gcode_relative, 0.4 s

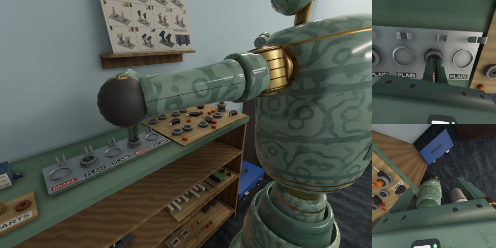R 410 -377 177, 0 0 -100, -38 -93 0, 110. L 495 405 57, 14 -2 -99, -17 -99 -1, 7. Base. Camera -105 662 371, 69 -61 -40, -67 -74 -2

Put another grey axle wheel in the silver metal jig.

T2 G91 G1 X0.3 Y-0.4 Z-6.7 A1.0 B6.7 C0.1 S29.8
